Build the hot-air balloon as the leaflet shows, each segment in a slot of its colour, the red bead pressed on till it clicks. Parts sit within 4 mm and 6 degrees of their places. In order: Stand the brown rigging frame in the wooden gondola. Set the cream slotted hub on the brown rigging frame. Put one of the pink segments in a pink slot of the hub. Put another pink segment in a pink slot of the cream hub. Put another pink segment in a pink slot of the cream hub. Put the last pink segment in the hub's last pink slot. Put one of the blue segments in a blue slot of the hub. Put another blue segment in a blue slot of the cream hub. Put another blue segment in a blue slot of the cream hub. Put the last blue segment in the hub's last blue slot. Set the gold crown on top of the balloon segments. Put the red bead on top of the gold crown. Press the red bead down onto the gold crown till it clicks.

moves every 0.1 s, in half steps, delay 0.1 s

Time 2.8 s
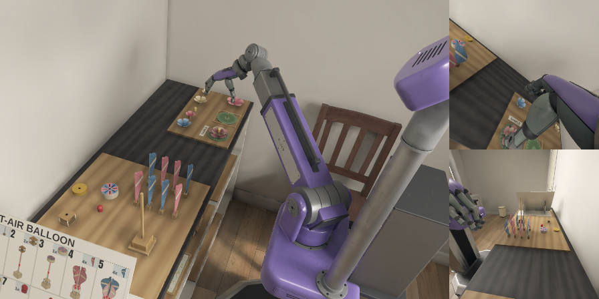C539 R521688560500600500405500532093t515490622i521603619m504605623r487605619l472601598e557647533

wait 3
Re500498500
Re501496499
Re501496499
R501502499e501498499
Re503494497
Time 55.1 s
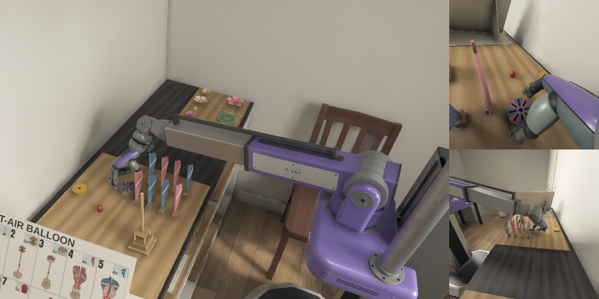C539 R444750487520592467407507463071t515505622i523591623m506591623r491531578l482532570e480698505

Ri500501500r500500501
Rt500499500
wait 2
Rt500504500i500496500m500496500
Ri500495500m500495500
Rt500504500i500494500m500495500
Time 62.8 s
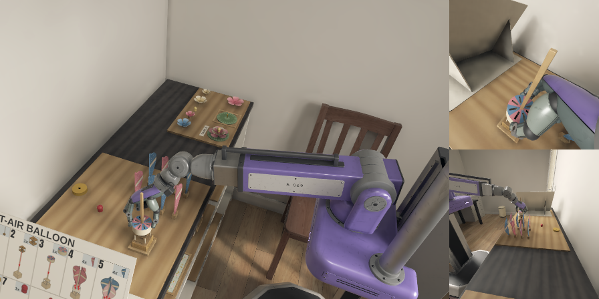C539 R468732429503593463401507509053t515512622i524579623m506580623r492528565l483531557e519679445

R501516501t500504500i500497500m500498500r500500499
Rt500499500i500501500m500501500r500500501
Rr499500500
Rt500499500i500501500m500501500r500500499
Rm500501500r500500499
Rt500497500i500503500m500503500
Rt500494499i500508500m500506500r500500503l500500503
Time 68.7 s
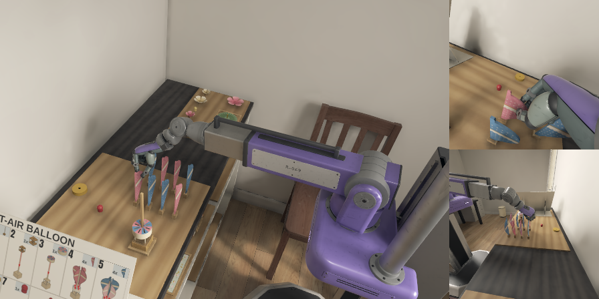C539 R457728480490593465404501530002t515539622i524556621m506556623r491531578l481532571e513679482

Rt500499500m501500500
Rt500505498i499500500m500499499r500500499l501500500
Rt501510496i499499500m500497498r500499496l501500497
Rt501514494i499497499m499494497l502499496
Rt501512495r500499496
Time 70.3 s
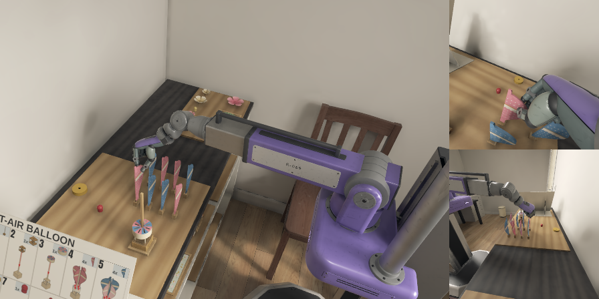C539 R458720481490593465405501530000t515541621i523555621m506554623r492528566l484531557e513673482

R501478501
hold
hold
R503498500
R503496500500502503500
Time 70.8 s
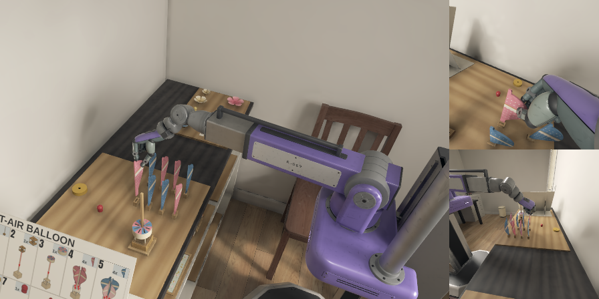C539 R458716481490593465404501530000t515541621i523555621m506554623r492528565l484531556e513669483

R504486496501512501500
R504476490504524499500
R510460476506536497500
R514450463504546496500
R521446453501550496500
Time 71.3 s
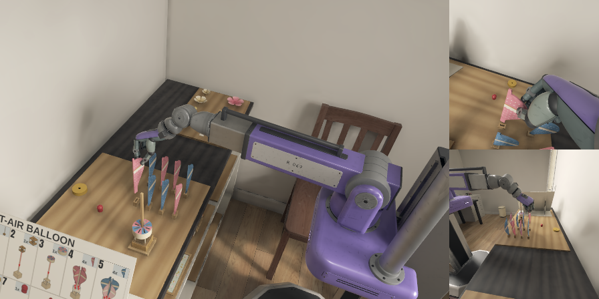C539 R459710478484594470412501548000t515541621i523555621m506554623r492528565l484531556e515665475

R526448447501550496500
R533452440503552497500
R539458437503552497500
R542468435503550497500
R545476432504550499500
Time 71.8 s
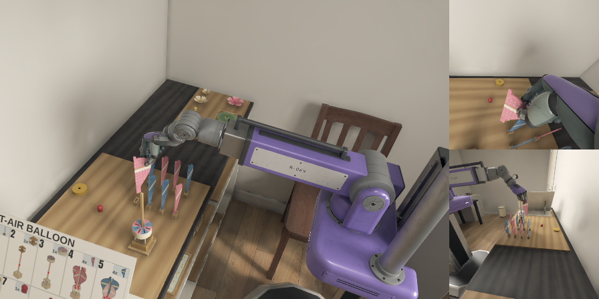C539 R466698463475595481443502582000t515541621i523555621m506554623r492528565l484531556e521654450

R548486426504552499500
R549494422503552500500
R546502416503552500500
R545510412503550500500
R542518406501552501500
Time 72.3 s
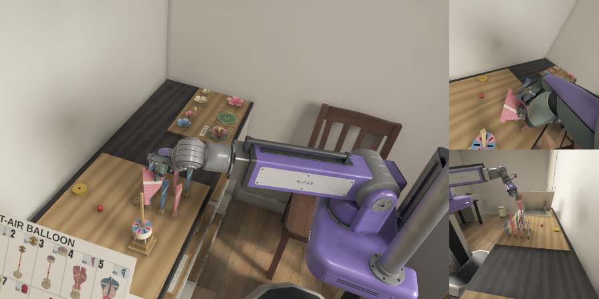C539 R478696443469595497486498599000t515541621i523555621m506554623r492528565l484531556e525652423

R535522408500550503500
R523522422499544501500
R509520445499536501500
R491518475497522500500
R480516494
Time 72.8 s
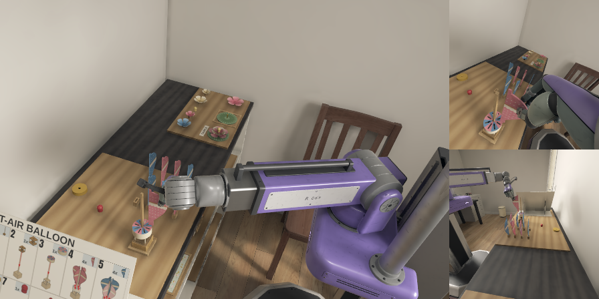C539 R483701425467594511524497597000t515541621i523555621m506554623r492528565l484531556e521656400

R484510504
hold
hold
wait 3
R501498504t502510496m499493497r500501498l500500501
hold
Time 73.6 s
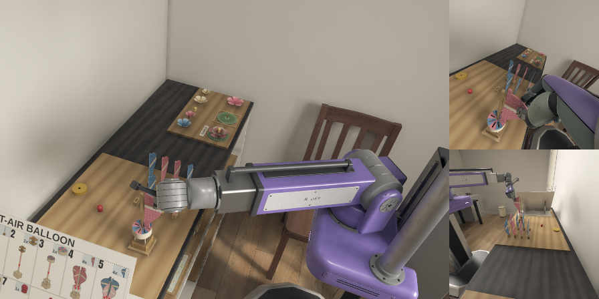C539 R480703425468594510526498597000t515541621i523555621m506554623r492528565l484531556e517658399

hold
hold
R501502501
R501504501
R501506501
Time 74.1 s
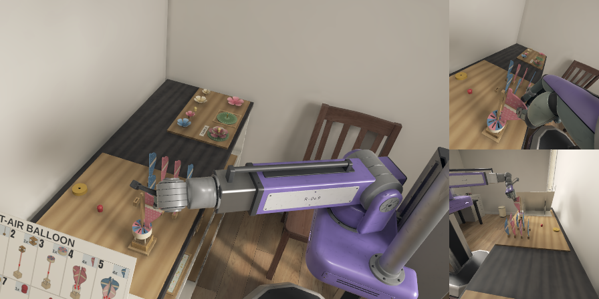C539 R480703425468594510526498597000t516541621i523555621m506553623r492529564l483531556e517658399

R503506503
R503506503
R501506501
hold
R501500501
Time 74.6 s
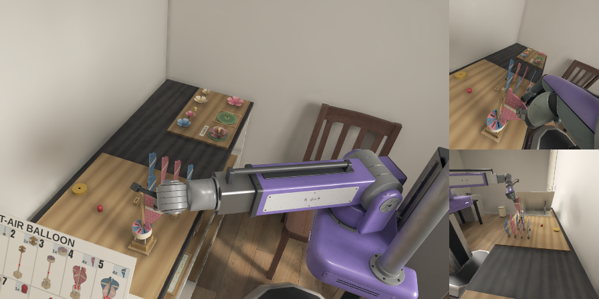C539 R480705425468594510526498597000t516541621i523555621m506553623r492529564l483531556e517660399

hold
Rt500510496m500494497
R501500501
R501508501
R501516501
R501520501
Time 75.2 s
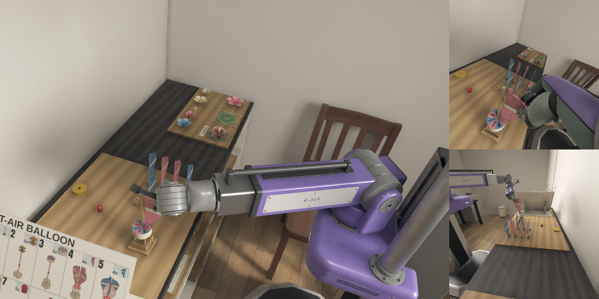C539 R480707425468594510526498597000t516541621i523555621m507553623r492529564l483531556e517661399

R501518501t500508497i500496499m499495497
R501512501t500503499i500499500m500498499r500500499l501500500
Rt500499500i500501500m500501500r500500499l500500499
Rr499500500l500500501
Rt500499500i500501500m500501500r499500500l500500501
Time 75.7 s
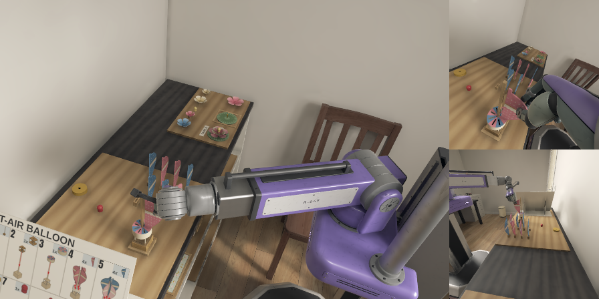C539 R480710425468594510526498597001t516539622i524556621m507554623r492529564l483531556e517664399

Rt500499500i500501500m500501500r500500501
Rt500498500i500503500m500503500r501500500
hold
Rt500496500i500504501m500504500r500500503l500500504
Ri500505501m500504500l500500505
Rr499502509l500501510
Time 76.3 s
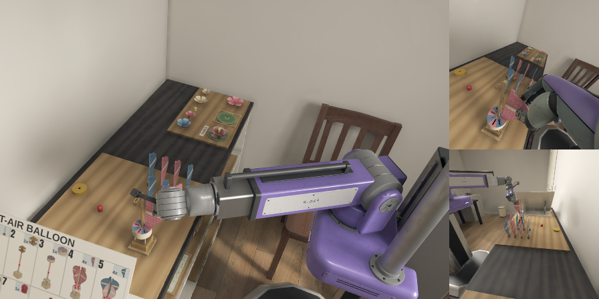C539 R480710425468594510526498597007t515536622i524559621m507558623r493529566l483531557e517664399

Ri500503501l500501506
Ri500501501r499501506
Ri500499500r499501503l500501502
Ri500498500r500501503l500501502
R504494501i500498500l500501505
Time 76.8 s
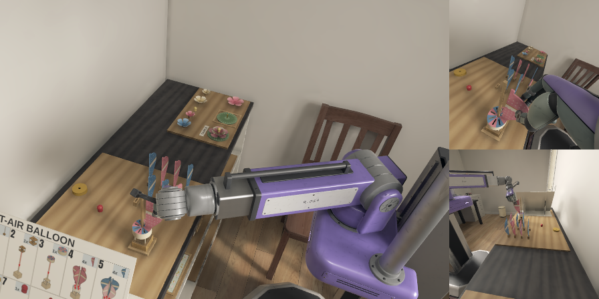C539 R480710425468594510526498597013t515534622i524564623m507561623r491531576l483532566e517664399

R508480500
R514462500
R513454510499492499500
R507452524496482496500t500498500i500502500m500502500
R495456554491468494500t500497500m500503500
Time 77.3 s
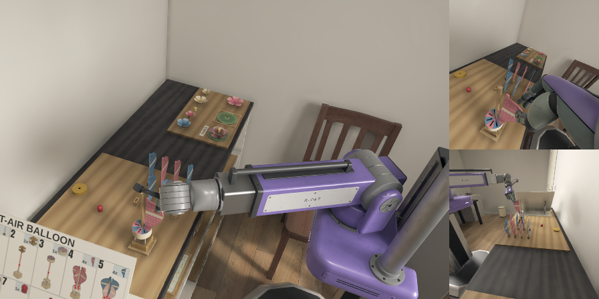C539 R482704425468594509524499597012t515534622i524562623m507561623r492532578l482532570e519659400

R485460581489458494500
R482468601486454494500i500501500l500500501
R484476608487452496500
R488488609487452499500
R494500606487452502500
